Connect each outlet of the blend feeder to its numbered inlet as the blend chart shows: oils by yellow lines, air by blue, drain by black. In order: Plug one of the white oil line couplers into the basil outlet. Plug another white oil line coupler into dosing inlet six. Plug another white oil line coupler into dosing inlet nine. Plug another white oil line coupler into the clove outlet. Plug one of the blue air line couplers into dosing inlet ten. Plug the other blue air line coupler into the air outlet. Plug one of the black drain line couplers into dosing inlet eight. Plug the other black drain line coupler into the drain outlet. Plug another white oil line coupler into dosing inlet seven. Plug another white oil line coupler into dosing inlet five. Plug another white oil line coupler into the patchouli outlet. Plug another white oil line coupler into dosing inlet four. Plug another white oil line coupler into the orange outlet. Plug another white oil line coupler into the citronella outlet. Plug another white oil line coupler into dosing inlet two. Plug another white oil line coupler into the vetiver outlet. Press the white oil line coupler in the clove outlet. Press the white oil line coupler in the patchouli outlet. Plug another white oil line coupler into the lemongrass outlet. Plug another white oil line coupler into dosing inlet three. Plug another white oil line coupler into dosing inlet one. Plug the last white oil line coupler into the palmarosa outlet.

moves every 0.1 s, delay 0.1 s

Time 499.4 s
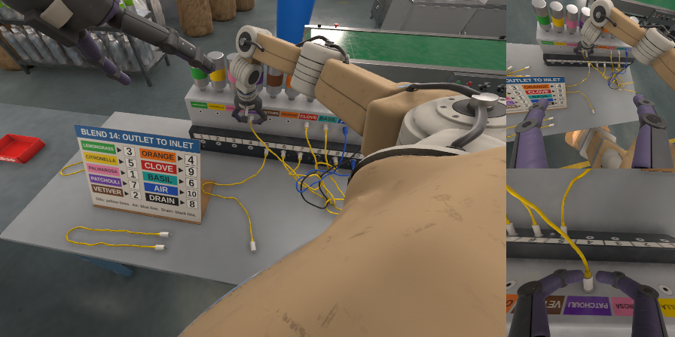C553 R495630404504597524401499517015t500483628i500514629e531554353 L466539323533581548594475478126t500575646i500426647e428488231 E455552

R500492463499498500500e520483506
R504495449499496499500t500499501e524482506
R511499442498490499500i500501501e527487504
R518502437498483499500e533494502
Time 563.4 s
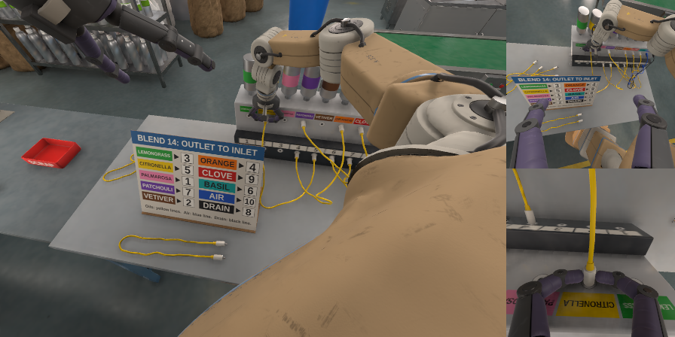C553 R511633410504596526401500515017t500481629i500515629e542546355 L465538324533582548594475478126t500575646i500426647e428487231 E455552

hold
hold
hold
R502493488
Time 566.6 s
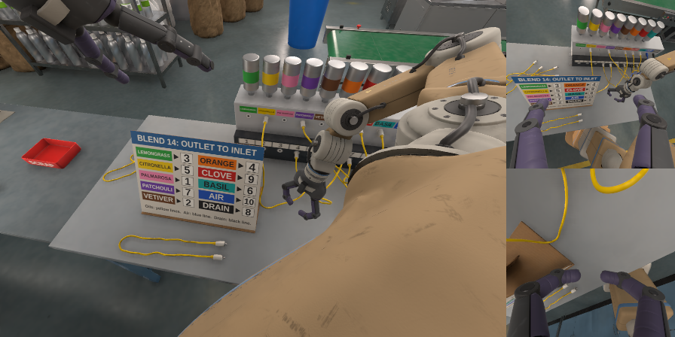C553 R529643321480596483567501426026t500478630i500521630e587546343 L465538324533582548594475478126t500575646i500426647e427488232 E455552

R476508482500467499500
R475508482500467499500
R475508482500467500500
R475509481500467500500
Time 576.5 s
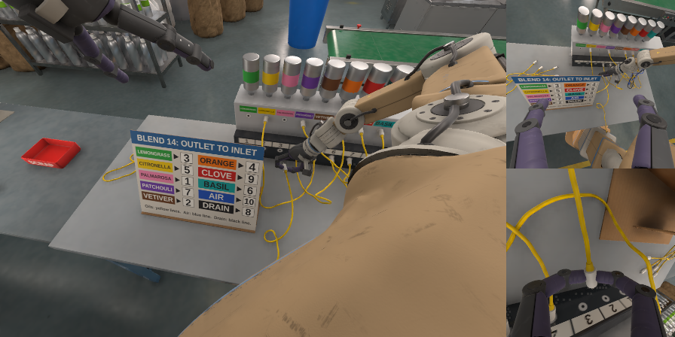C553 R525654369455588515412454508009t500487629i500513629e590548341 L465538324533582548594475478126t500575646i500426647e428487231 E455552

R467516534501517502500
R463515538501508501500
R465516542501504500500
R475512534
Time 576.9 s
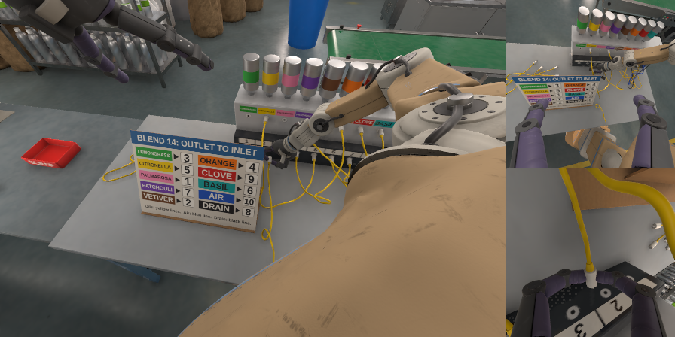C553 R512662385457587524417451527009t500487629i500513629e576556348 L465538324533581548594475478126t500575646i500426647e428488231 E455552

R489505516
R498499502
Rt500517489i500474482
Rt500513492i500478487
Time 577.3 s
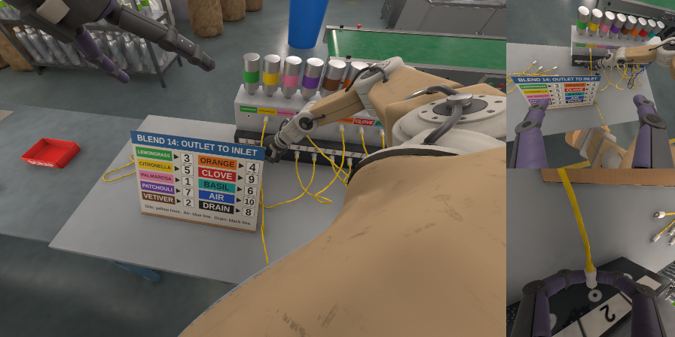C553 R507664392457587525417451527009t500487629i500513629e567561350 L465538323533582548594475478126t500575646i500426647e428487231 E455552

Rt500510495i500483491
Rt500508496i500486493
hold
Rt500509495i500485492
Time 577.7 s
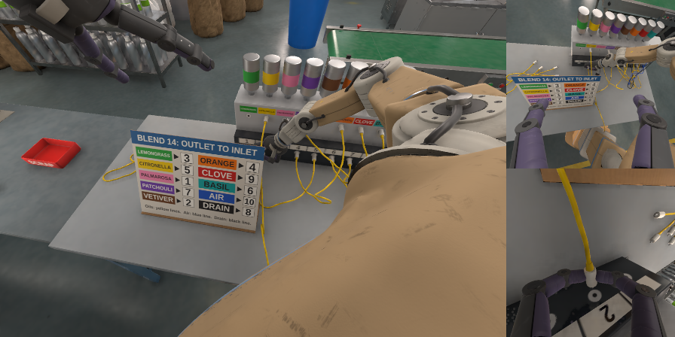C553 R507664392457587525417451527010t500487630i500513630e566561350 L465538324533582548594475478126t500575646i500426647e428487231 E455552

R500498498
hold
hold
hold
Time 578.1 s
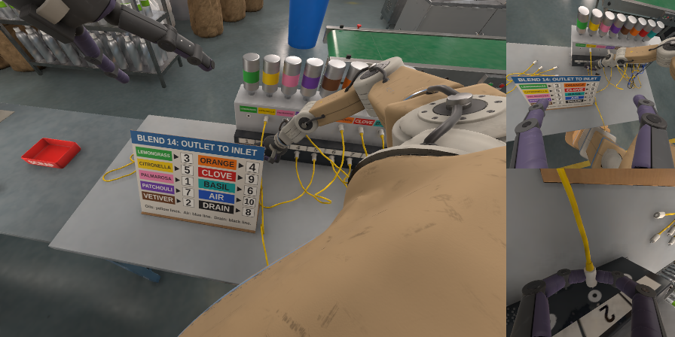C553 R507665392457587525417451527010t500487630i500513630e566561350 L465538323533582548594475478126t500575646i500426647e428487231 E455552

hold
hold
hold
hold
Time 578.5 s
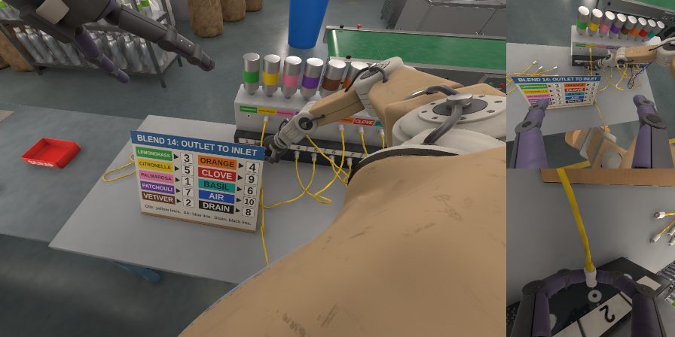C553 R507665392457587525417451527010t500487630i500513630e566561350 L465538323533581548594475478126t500575646i500426647e428487231 E455552

hold
hold
hold
hold
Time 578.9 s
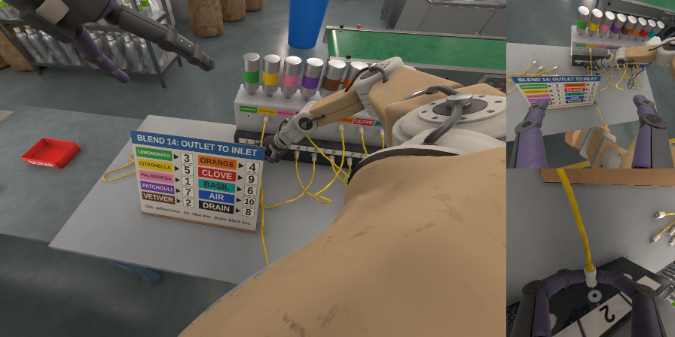C553 R507665392457587525417451527010t500487630i500513630e566561350 L465538323533582548594475478126t500575646i500426647e428487231 E455552

hold
hold
R500497501501501500500
R500496504502502499500
R500496507503503499500
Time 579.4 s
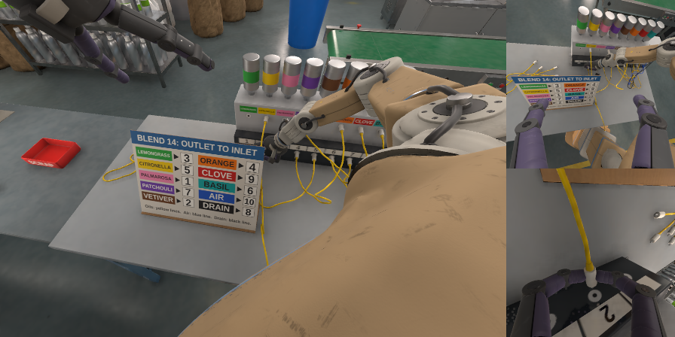C553 R507664393457587526417451527010t500487630i500513630e566561350 L465538323533582548594475478126t500575646i500426647e428487231 E455552

R501497507
R501498505
R501498504
R501498504
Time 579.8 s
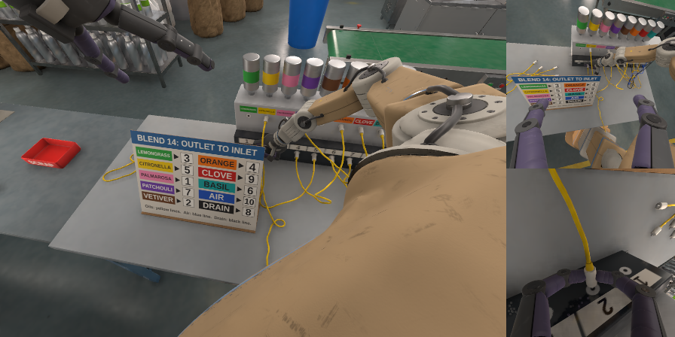C553 R507664396459586529417451528010t500487630i500513630e565561350 L465538323533581548594475478126t500575646i500426647e428487231 E455552

R501498505
R502497506t500511493i500482489
R502497508t500513492i500480487
R502498510t500515491i500477485
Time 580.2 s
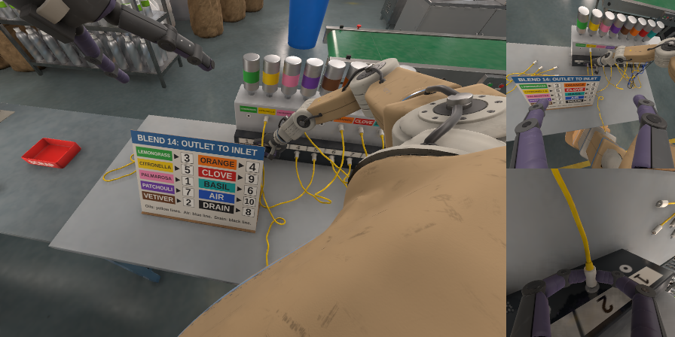C553 R508664398459586529417451528010t500487630i500513630e565562350 L465538324533581548594475478126t500575646i500426647e428487232 E455552

R502498511t500516489i500475483
R503498510t500518488i500473481
R503497507t500518487i500472480
R503497506
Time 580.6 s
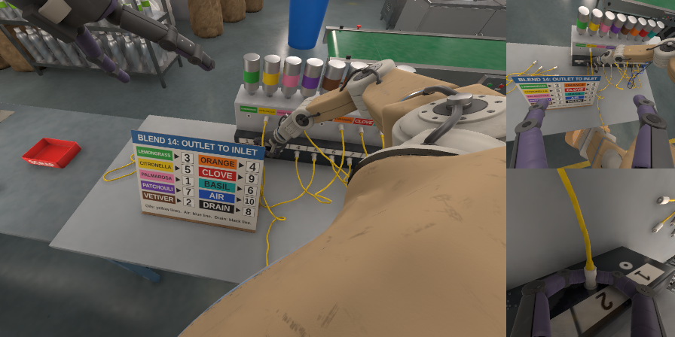C553 R508664400459587528417451528009t500487629i500513629e563563351 L465538324533581548594475478126t500575646i500426647e428488233 E455552

R502497503
R502497501
hold
R502497501
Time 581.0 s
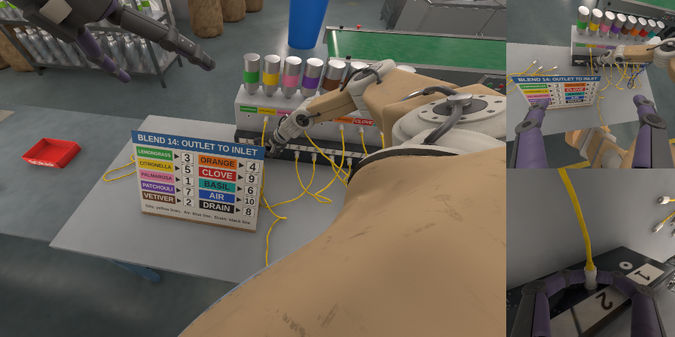C553 R508664400459586529417451528009t500487629i500513629e564562351 L465538324533582548594475478126t500575646i500426647e429488233 E455552

hold
hold
R500498498500500500500
hold
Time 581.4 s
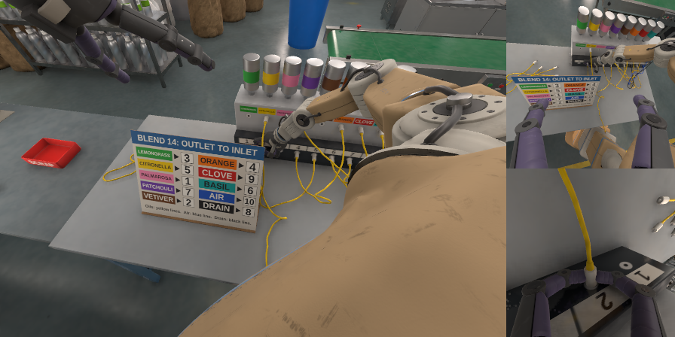C553 R508664399459586529417451528009t500487629i500513629e564562350 L465538324533581548594475478126t500575646i500426647e428488232 E455552

hold
hold
Rt500511493i500481489
Rt500502499i500496499
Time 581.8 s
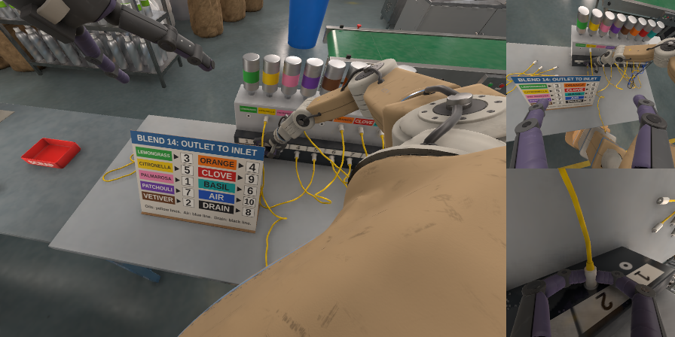C553 R508664399459586529417451528009t500487629i500513629e564562350 L465538323533582548594475478126t500575646i500426647e428487231 E455552

Rt500498500i500501500
Rt500497500i500503500
Rt500496500i500504500
hold
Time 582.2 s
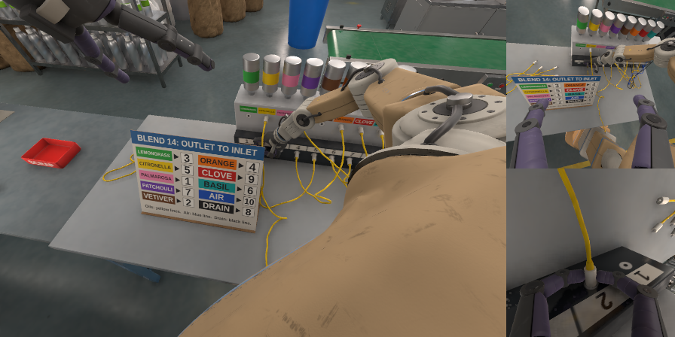C553 R508664399459586529417451528013t500485630i500515630e564562350 L465538324533581548594475478126t500575646i500426647e428487231 E455552

Ri500502500
Rt500499500
Rt500499500i500501500
hold
R504494491
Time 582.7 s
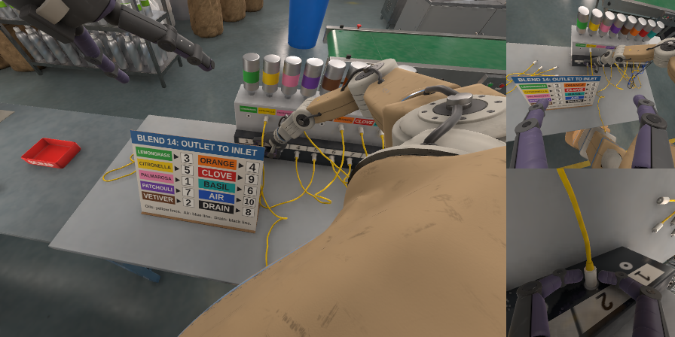C553 R508664399459586529417451528020t500481629i500518630e564562350 L465538323533581548594475478126t500575646i500426647e428487231 E455552

R513485471501501500500
R522478454
R530476447
R533478450500496500500
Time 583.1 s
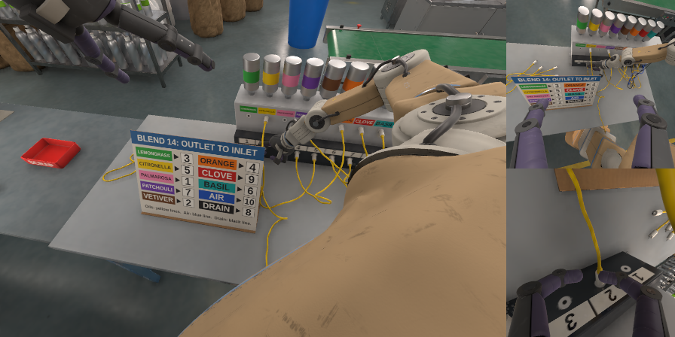C553 R514658386459586530418451528020t500481629i500518630e575557348 L465538323533582548594475478126t500575646i500426647e428487231 E455552

R530480458499488499500i500501501
R526481465499479497500
R522483471500471496500
R519484474500467495500
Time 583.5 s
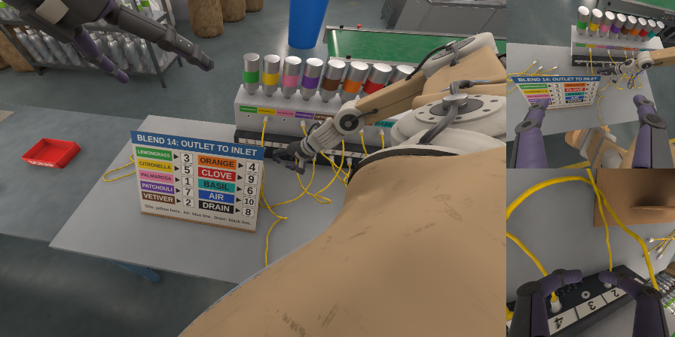C553 R526650370457587522412454511021t500481629i500519631e590548341 L465538324533582548594475478126t500575646i500426647e427488232 E455552

R519484475501466495500
R517485474501467495500
R515488472502466495500
R509490470502466496500
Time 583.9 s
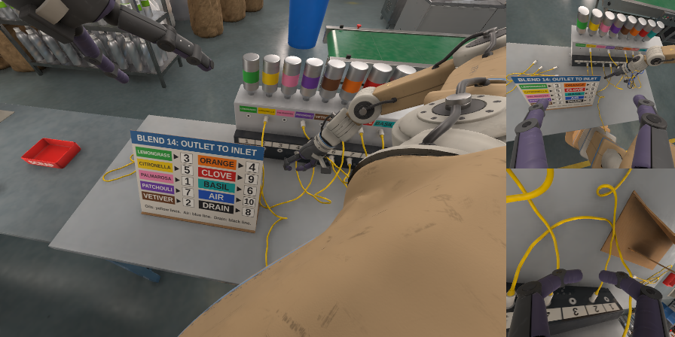C553 R533645359457590503414460468021t500481629i500519631e597542336 L465538324533582548594475478126t500575646i500426647e427488232 E455552

R504493468503465496500
R501496467503466496500
R499498465504466497500
R498498465504467498500
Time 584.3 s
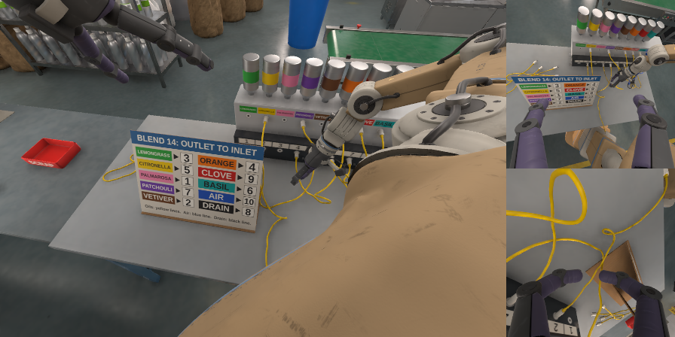C553 R535643346465593488438467429021t500481629i500519631e597540335 L465538324533582548594475478126t500575646i500426647e427488232 E455552

R498497465504467498500
R498497464505467498500
R498498465505467499500
R496499465505466500500
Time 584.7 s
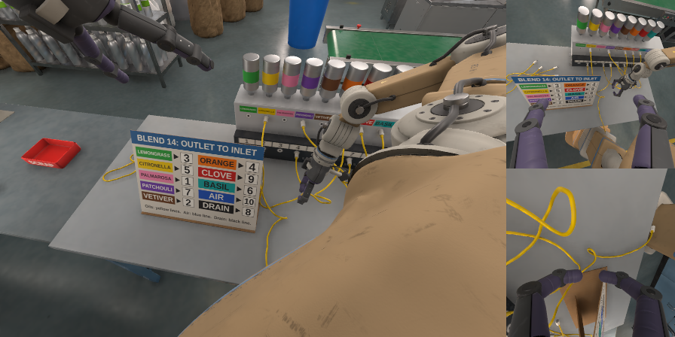C553 R535642332475595480478474406021t500481629i500519631e595542337 L465538324533582548594475478126t500575646i500426647e428488232 E455552

R492502468504467500500
R488506470504467501500e476516517
R484511472505467501500e469519520
R481513474505467502500e462521520
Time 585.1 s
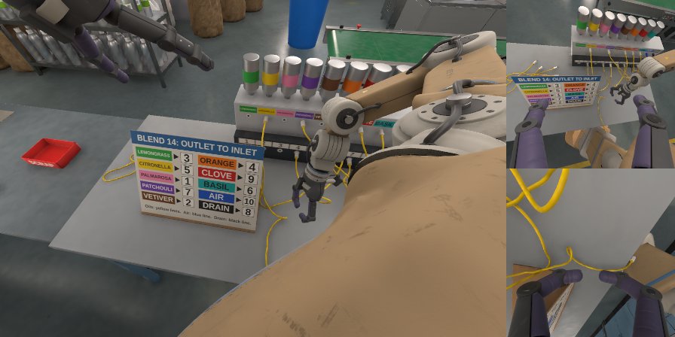C553 R531645319484596476525481405021t500481629i500519631e589547342 L465538324533582548594475478126t500575646i500426647e428488232 E455552

R481514475504467502500
R480514476504467503500
R480514475503467504500
R481513475503468504500
